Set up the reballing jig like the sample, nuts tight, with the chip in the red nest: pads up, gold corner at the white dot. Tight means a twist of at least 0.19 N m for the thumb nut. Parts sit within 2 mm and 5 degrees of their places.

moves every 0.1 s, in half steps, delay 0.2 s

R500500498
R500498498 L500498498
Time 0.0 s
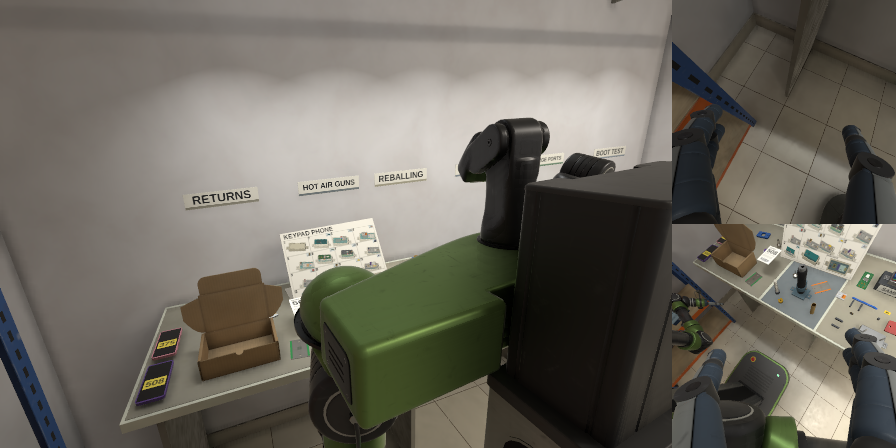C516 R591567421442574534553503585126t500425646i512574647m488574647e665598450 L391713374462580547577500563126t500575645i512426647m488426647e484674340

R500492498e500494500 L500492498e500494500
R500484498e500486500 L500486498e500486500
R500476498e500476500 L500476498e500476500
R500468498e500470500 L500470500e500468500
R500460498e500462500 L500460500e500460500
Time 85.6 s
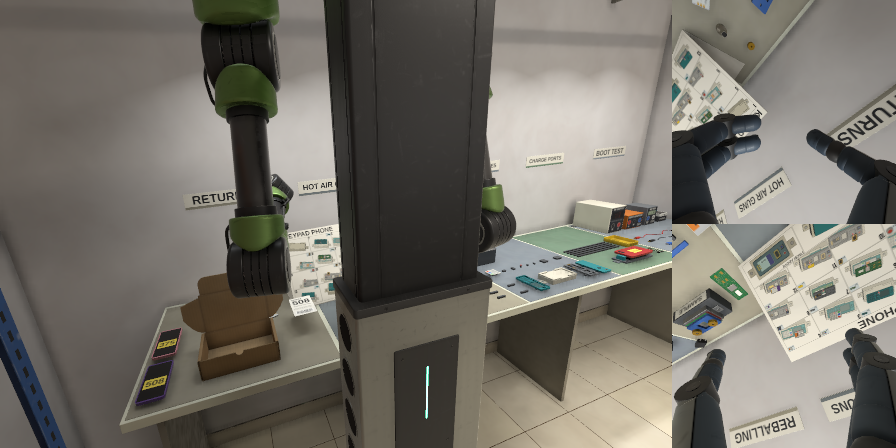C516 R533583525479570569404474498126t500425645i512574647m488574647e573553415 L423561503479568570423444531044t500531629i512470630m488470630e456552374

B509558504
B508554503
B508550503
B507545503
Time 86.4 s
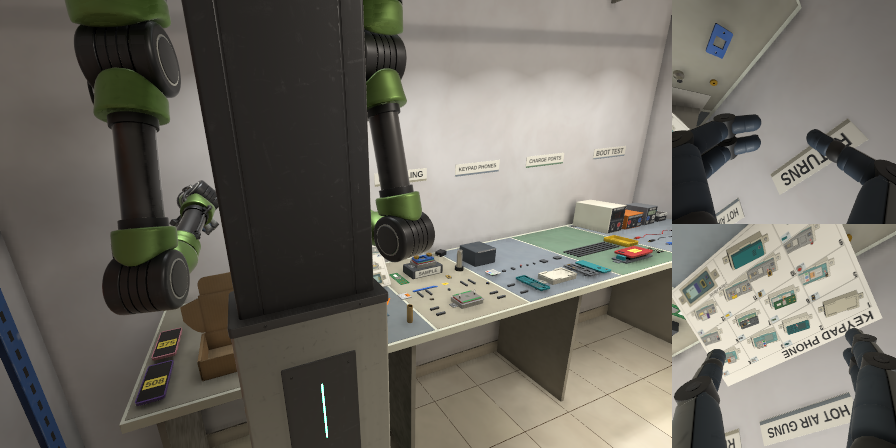C516 R488583519478570568404474496126t500425645i512574647m488574647e531553409 L379561494477568570422444529044t500531629i512470630m488470630e415552367

B502516501
B502510501
hold
L504498500
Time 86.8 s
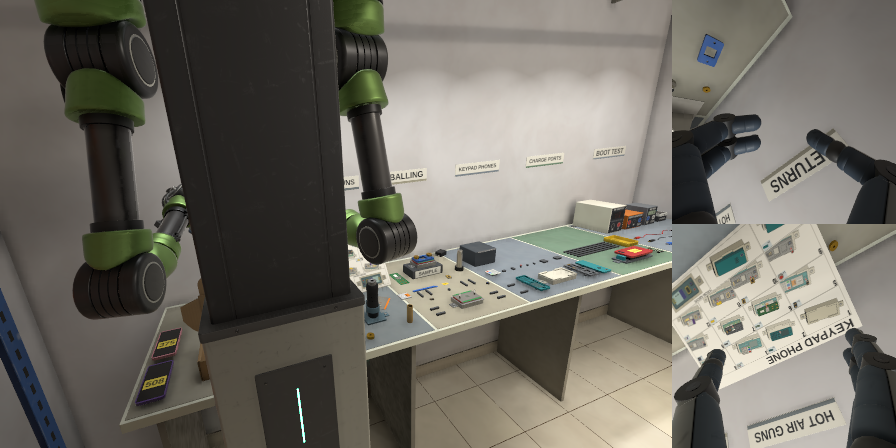C516 R480583518478570568404474495126t500425645i512574647m488574647e523553408 L372561493477568570422444529044t500531629i512470630m488470630e408552365

hold
hold
hold
hold
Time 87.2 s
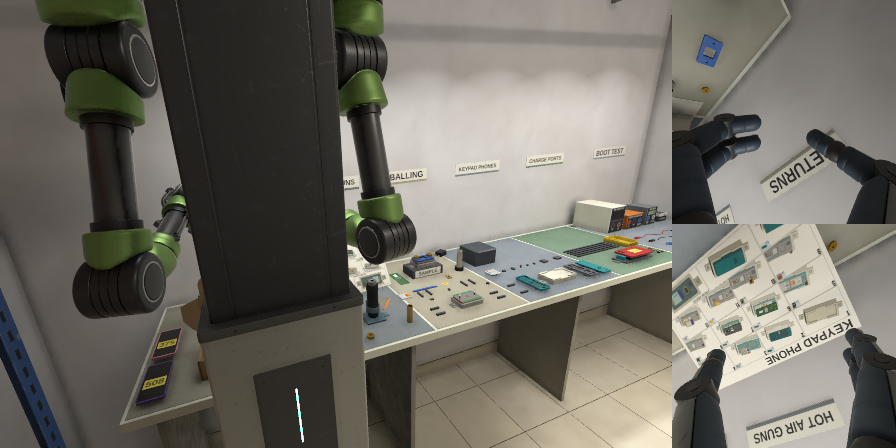C516 R481583518477570568404473495126t500425645i512574647m488574647e523553408 L372560493477568570422444529044t500531629i512470630m488470630e408552365

hold
hold
hold
R500498500t500501500i500499500m500499500
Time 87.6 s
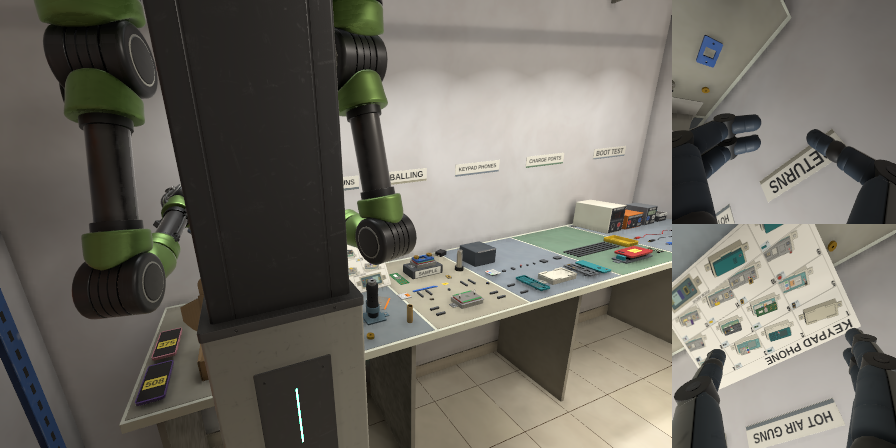C516 R481583518478570568404474495126t500425645i512574647m488574647e523553408 L372561493477568570422444529044t500531629i512470630m488470630e408552365

R490496505498498496500t500509500i500491500m500491500
R475490513493494493500t500512500i500488500m500488500
R450484525488488485500t500511500i500489500m500489500
R428478539484482477500t500511499i500490499m500489499
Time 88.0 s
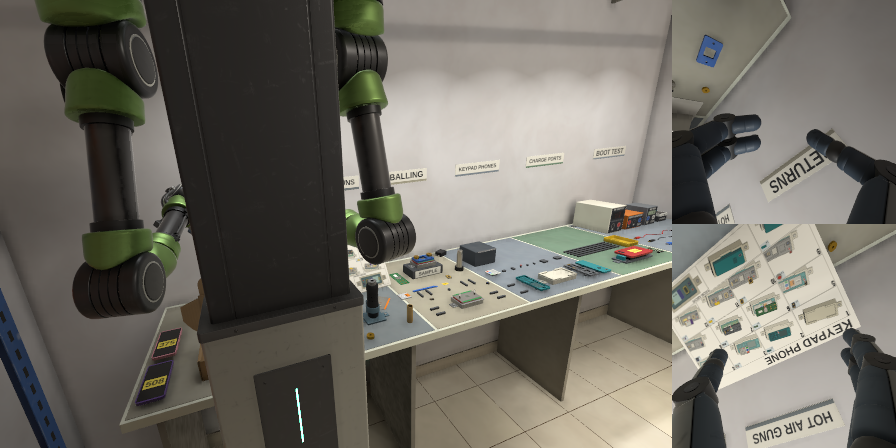C516 R480582519478571567403475495117t500432646i512566647m488566647e522554410 L372560493477568570422444529044t500531629i512470630m488470630e408552365

R411474551481476472500t500511500i500490500m500489500
R403472556479472470500t500511500i500490500m500489500
R399474558477470470500t500512500i500489500m500488500
R397476560477468472500t500511500i500489500m500488500
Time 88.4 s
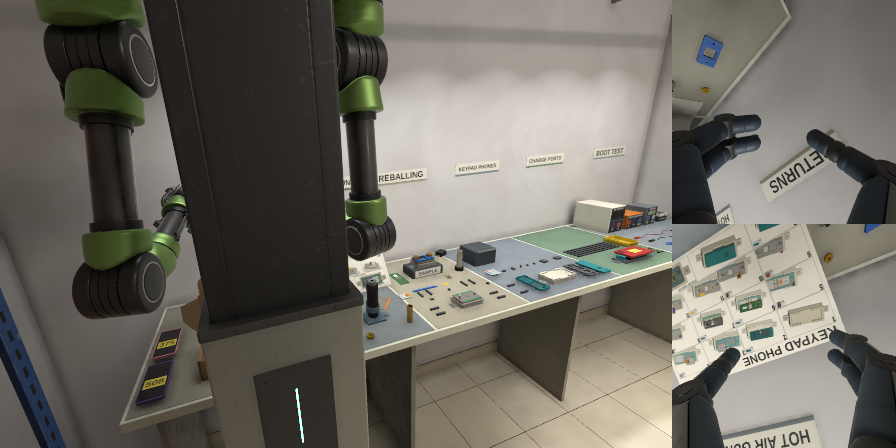C516 R467579526481580557402488485092t500445646i512554647m488553647e511556427 L372561493477568570422444529044t500531629i512470630m488470630e408552365

R395480561479468472500t500511500i500489500m500488500
R395486559479466474500t500512500i500489500m500488500
R393498557478466476500t500512500i500488500m500488500
R391512553476466478500t500512500i500488500m500488500
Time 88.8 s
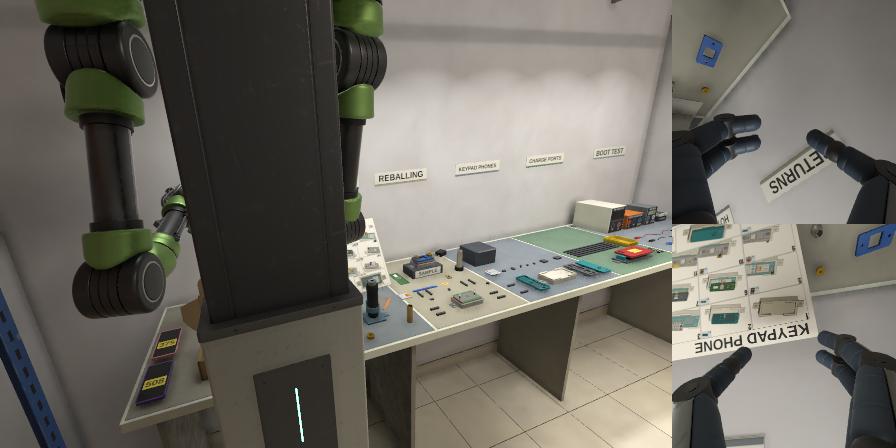C516 R450576536486589543405501468065t500458646i512542647m488540647e495554445 L372561493477568570422444529044t500531629i512470630m488470630e408552365

R392532543474466478500t500512500i500488500m500489500
R396552530472468481500t500505500i500495500m500495500
R409574511470468483500t500505500i500494500m500495500
R423590496468470485500t500502499i500498499m500498499
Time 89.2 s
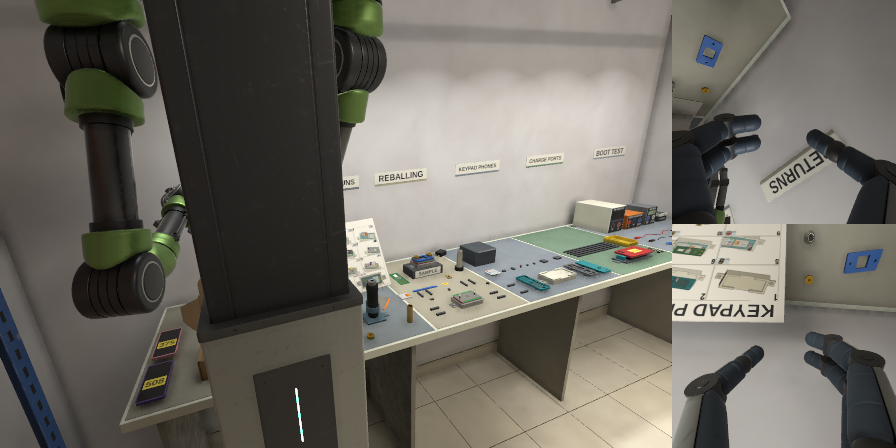C516 R432581544492596527414506450040t500471646i512529647m488527647e480546459 L372561493477568570422444529044t500531629i512470630m488470630e408552365

R440602478468470485500t500503499i500498499
R455602468471472487500i500498500m500499500
R471586469477476490500i500499500m500499500
R483562474483482494500t500501500i500499500
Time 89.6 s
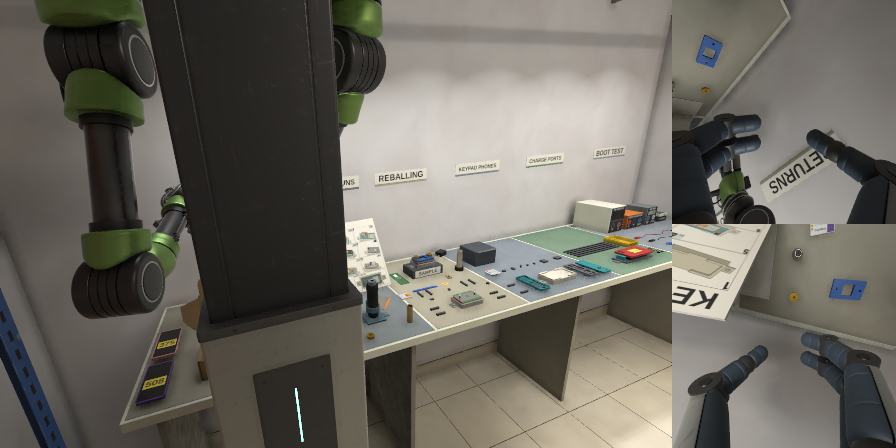C516 R420597542498600508424504435035t500474645i512527646m488525646e471540466 L372561493477568570422444529044t500531629i512470630m488470630e408552365

R492534483490490497500t500499500m500501500
Ri500499500m500500501
hold
hold
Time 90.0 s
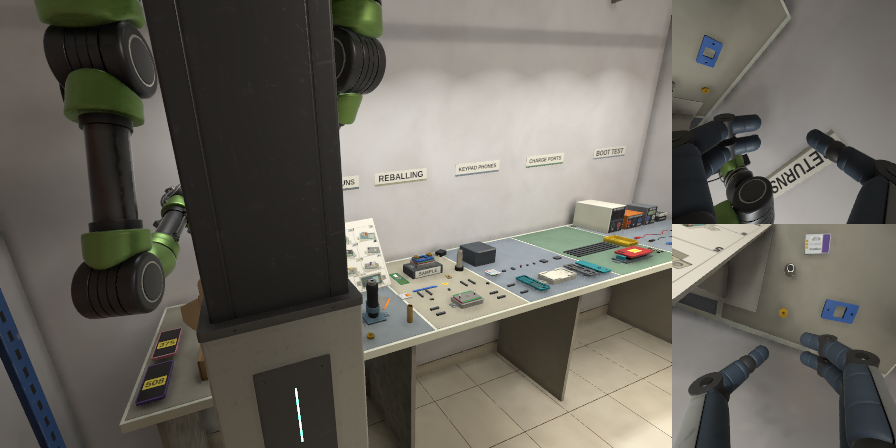C516 R418605538501600500429501429035t500474645i512526646m488525646e468537467 L372561493477568570422444529044t500531629i512470630m488470630e408552365

R502498500
Rm500500499
R502502500 L502502498
R502512498e500512500 L502512498e500514502
R502526498e500530500 L502528498e500530502
R502544498e500546500 L502544498e500546502
R502558500e498552502 L502558500e500554500
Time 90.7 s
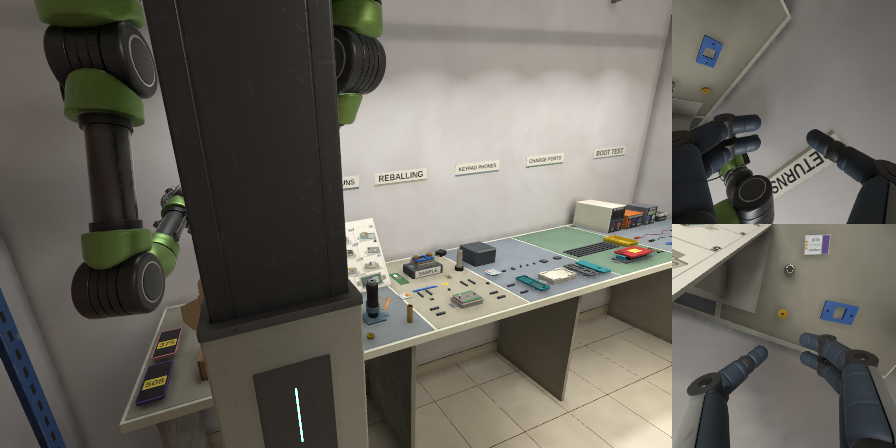C516 R418606538500600500429500429035t500473645i512525646m488525646e468539468 L372562493477568570422444529044t500531629i512470630m488470630e408553365

R502566500e498554502 L502564500e500556500
R502564500e498554502 L502566500e500556500
R502558498e500554502 L504560498e500556500
R502554498e500554500 L504554498e500556500
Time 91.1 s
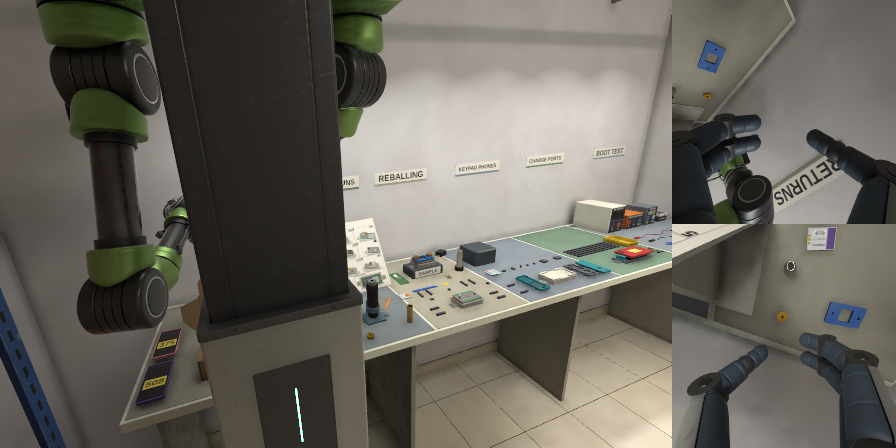C516 R418616538500600500429500429035t500473645i512525646m488525646e468548468 L372571493477568570422444529044t500531629i512470630m488470630e408562365

R502552498e500554500 L504550498e500556502
R502552498e500554500 L502552498e500556502
R502552500e500554500 L502552498e500556502
R502552500e500554502 L502554498e500556502
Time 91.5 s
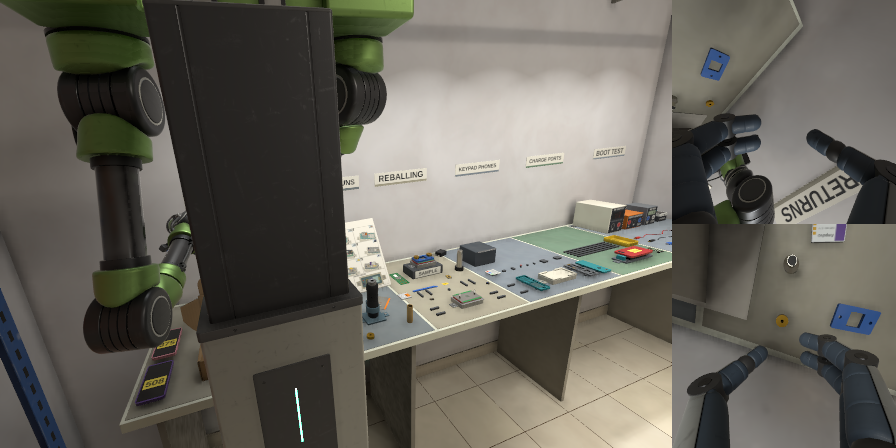C516 R418625538500600500429500429035t500473645i512525646m488525646e468557468 L372581493477568570422444529044t500531629i512470630m488470630e408571365

R502552500e500556500 L502552498e500556502
R502544498e502556500 L502544500e500558504
R502530498e502546500 L502530500e499546506
hold
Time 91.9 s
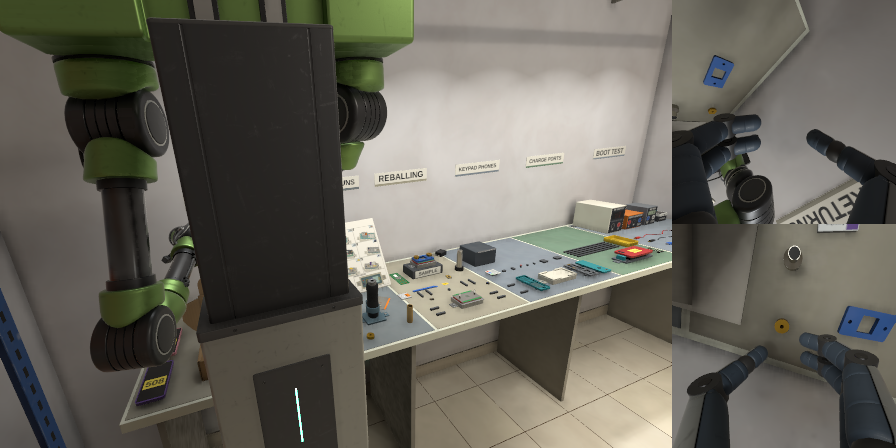C516 R418634538500600500429500429035t500473645i512525646m488525646e468566468 L372590493477568570422444529044t500531629i512470630m488470630e408580365

hold
hold
hold
R504510498
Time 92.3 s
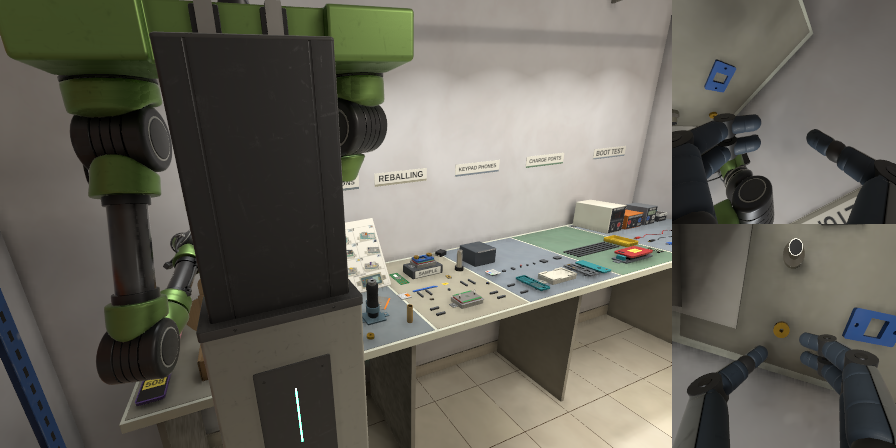C516 R418637538500600500429500429035t500473645i512525646m488525646e468570468 L372593493477568570422444529044t500531629i512470630m488470630e408584365

R506522499 L502500498
R510538499500500502500
R510550499
R510554497
R508550497
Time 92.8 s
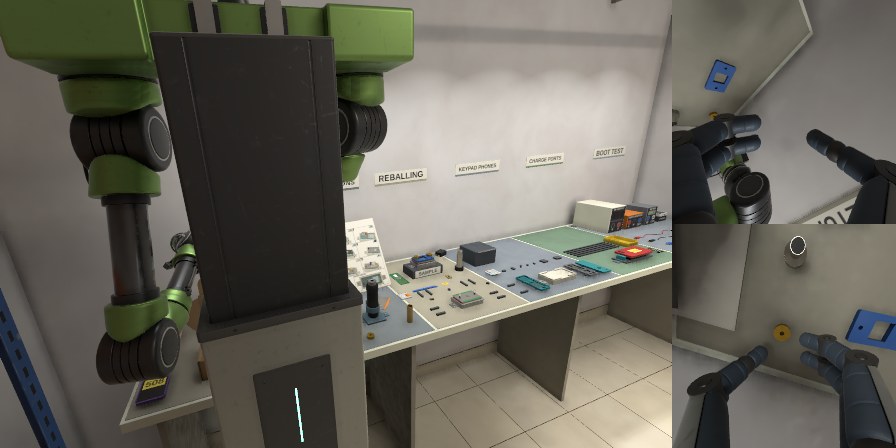C516 R418641538500600500429500429035t500473645i512525646m488525646e468570468 L372593493477568570422444529044t500531629i512470630m488470630e408584365

R504538498
R502528500
R502520498
R502514498
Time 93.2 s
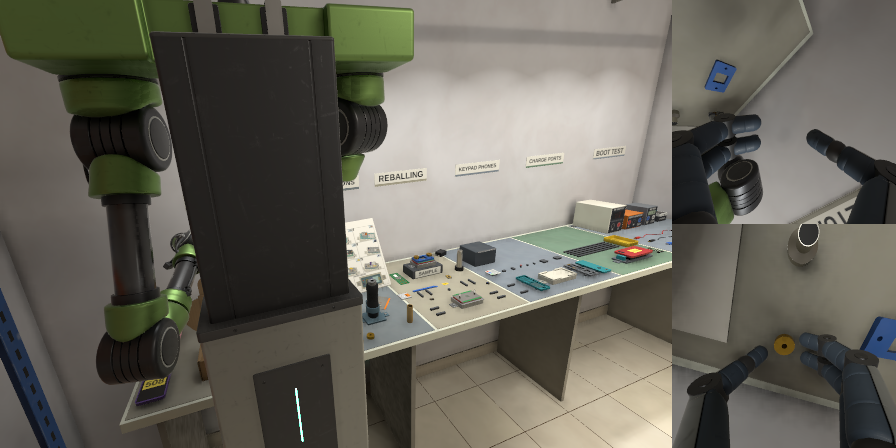C516 R419649538500600500429500429035t500473645i512525646m488525646e467568469 L372593493477568570422444529044t500531629i512470630m488470630e408584365

R502510498
hold
R502502500
hold
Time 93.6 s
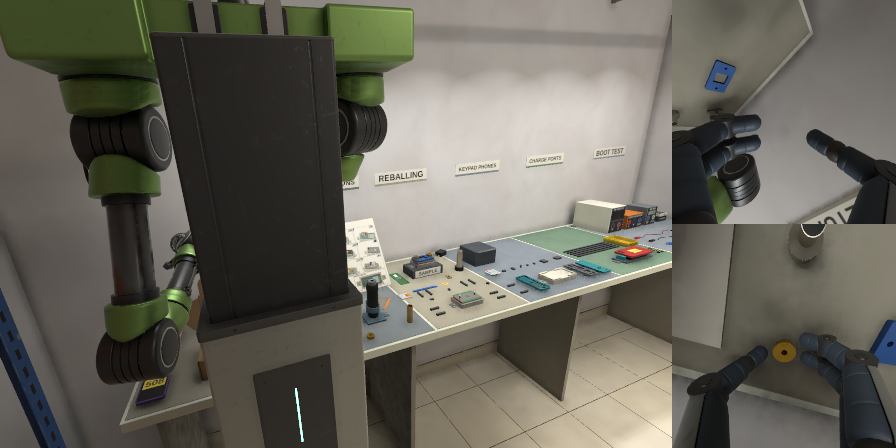C516 R419652538500600500429500429035t500473645i512525646m488525646e466568469 L372593493477568570422444529044t500531629i512470630m488470630e408584365

Rt500503500i500496500m500497500
Rt500504500m500496500
hold
Rt500504500i500496500m500496500
Ri500496500m500496500
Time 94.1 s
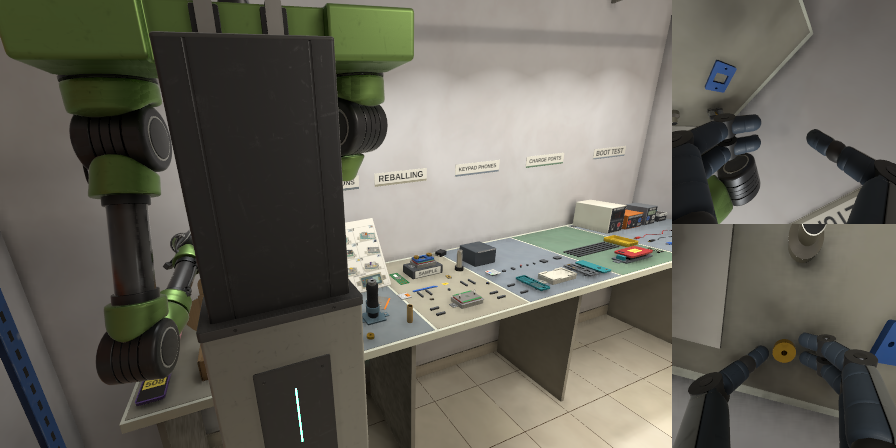C516 R419652538500600500429500429030t500476645i512523646m488523646e466568470 L372593493477568570422444529044t500531629i512470630m488470630e408584365

Rt500504500i500496500m500496500
Ri500496500m500496500
Rt500504500i500496500m500496500
Ri500496500m500496500
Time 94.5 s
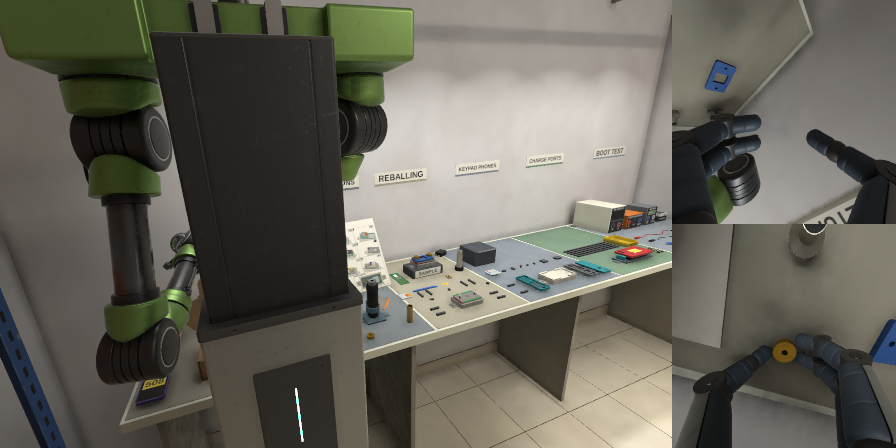C516 R419652538500600500429500429022t500479645i512519646m488518646e466568470 L372593493477568570422444529044t500531629i512470630m488470630e408584365

Rt500501500i500496500m500496500
Ri500499500m500499500
Rt500505499i500497499m500497499
Rt500510497i500494498m500494498
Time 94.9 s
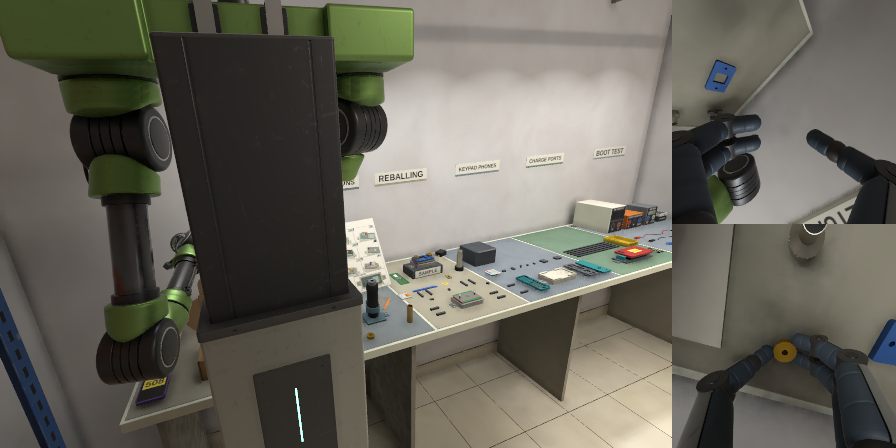C516 R419651538500600500429500429019t500480645i512517647m488516647e466568470 L372593493477568570422444529044t500531629i512470630m488470630e408584365

Rt500511496i500493497m500493497
Rt500511496i500492497m500492497
hold
Rt500509497
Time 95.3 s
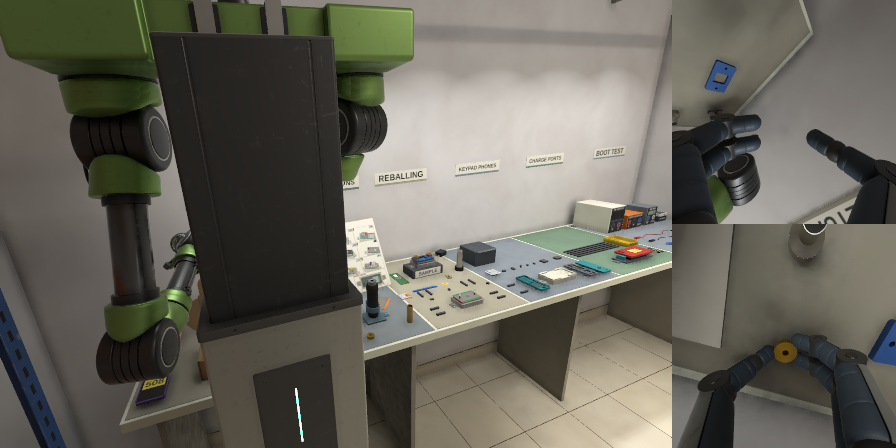C516 R419652538500600500429500429016t500483645i512516646m488515646e466568470 L372593493477568570422444529044t500531629i512470630m488470630e408584365

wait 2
R502498498 L502496498
R502488498e498486502 L502486498e500488502
R502474498e498470502 L502472498e500474502
R502454500e498454502 L502454500e500458502
R502440500e500448500 L502440498e500450504
R502430498e502448498 L504432498e499448506
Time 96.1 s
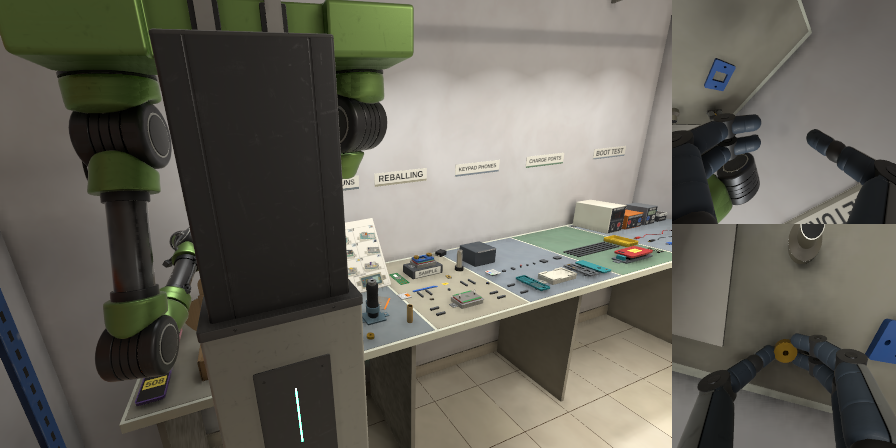C516 R419648538500600500429500429016t500483645i512516646m488515646e466564470 L372589493477568570422444529044t500531629i512470630m488470630e408581365

R502434498e502446500 L502434498e498448504
R502438498e500444500 L502440500e500446504
R502444498e498442502 L502444500e500444502
R502444498e498440502 L502446500e500444502
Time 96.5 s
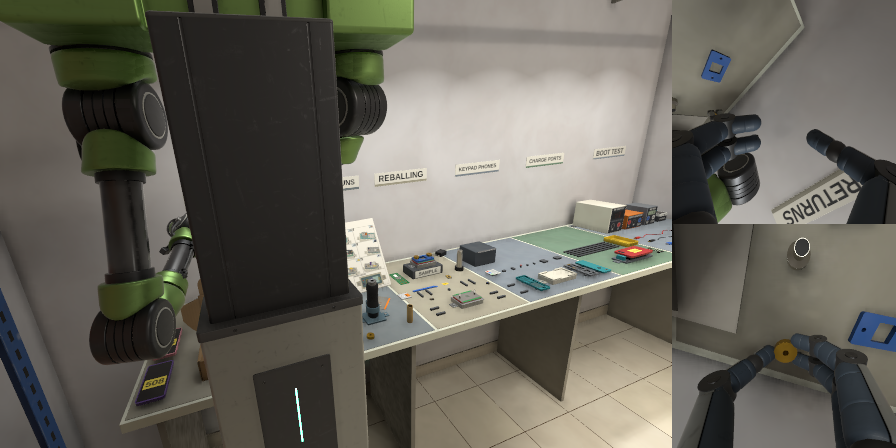C516 R419638538500600500429500429016t500483645i512516646m488515646e467556469 L372578493477568570422444529044t500531629i512470630m488470630e408572366

R502442498e498442502 L502442498e500444502
R502442498e498442502 L504444498e500444500
R502442498e498442502 L504442498e500444502
R502442500e498442502 L504442498e500444502
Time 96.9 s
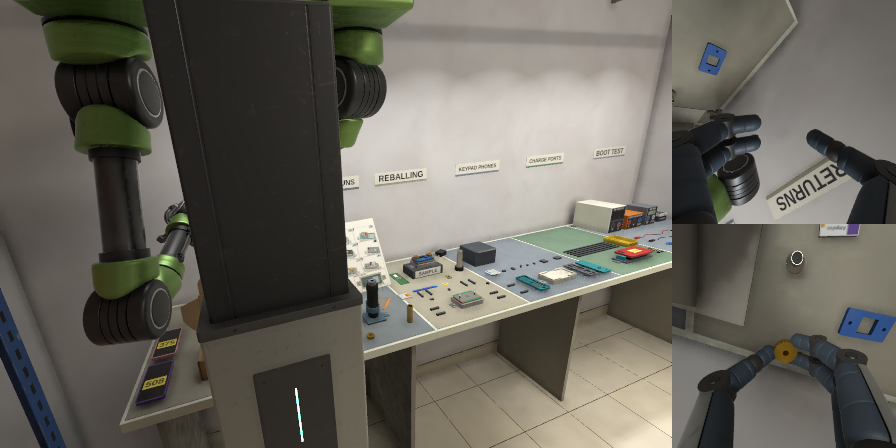C516 R419628538500600500429500429016t500483645i512516646m488515646e467547469 L372569493477568570422444529044t500531629i512470630m488470630e408562366

R502444500e498442504 L502444498e500446502
R502446500e498442504 L502446498e500446502
R502454498e496440504 L502454498e500446500
R502466498e495448507 L502466498e500454498
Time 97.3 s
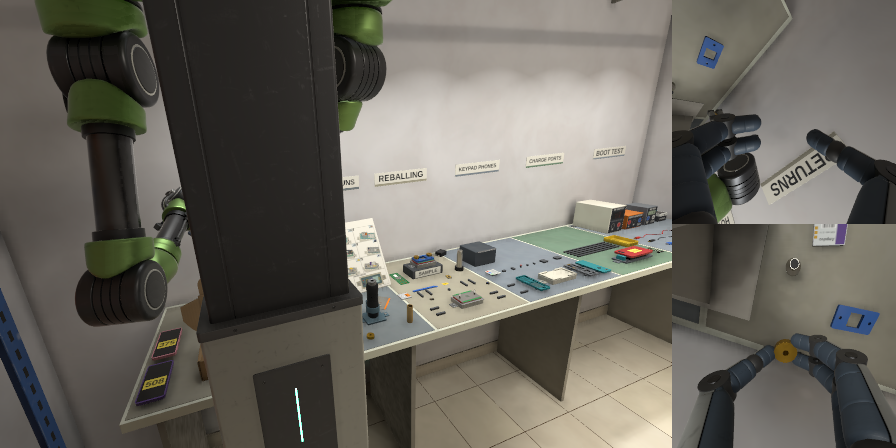C516 R419619538500600500429500429016t500483645i512516646m488515646e467537469 L372560493477568570422444529044t500531629i512470630m488470630e408553366

hold
hold
hold
R502496500
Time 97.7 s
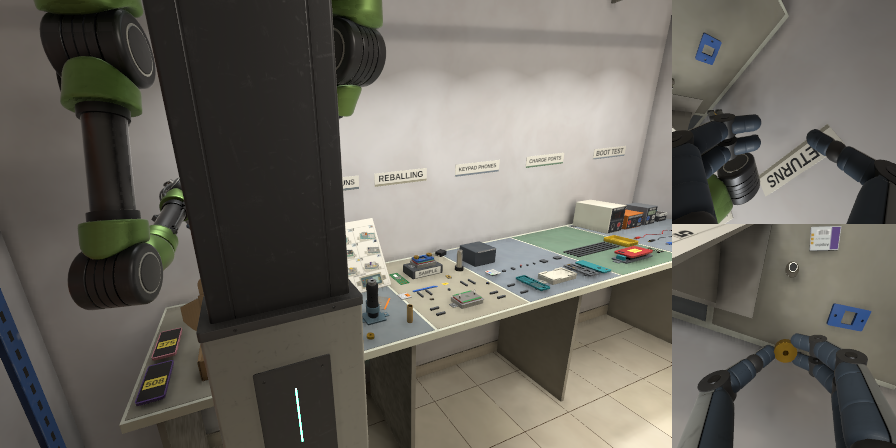C516 R419616538500600500429500429016t500483645i512516646m488515646e466531470 L372556493477568570422444529044t500531629i512470630m488470630e408547365

hold
hold
R500488484504496502500
R503480468508494501500 L504500500
R510466441518488502500 L508512503496502500500
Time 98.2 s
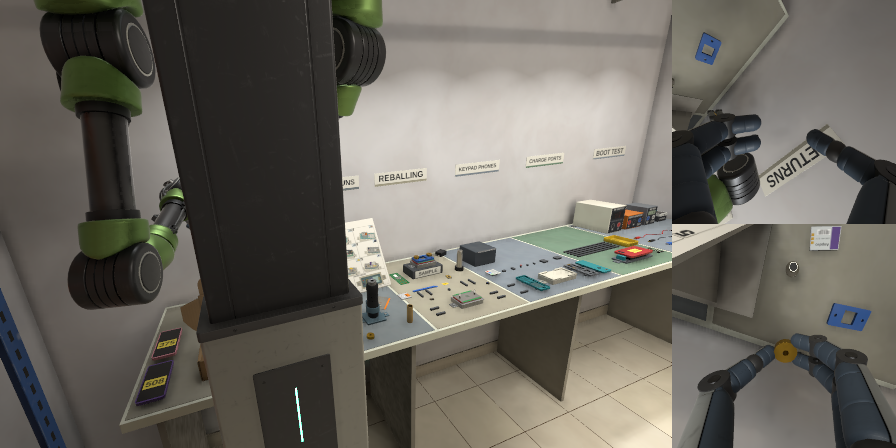C516 R419615538499600500429500429016t500483645i512516646m488515646e467532469 L372556493477568570422444529044t500531629i512470630m488470630e408547365

R524456419527484505500 L513526509490504501500
R553452408535480509500 L524556518480510502500
R581456408539480510500 L533584529470514505500
R611466423543480510500 L540608538464518504500
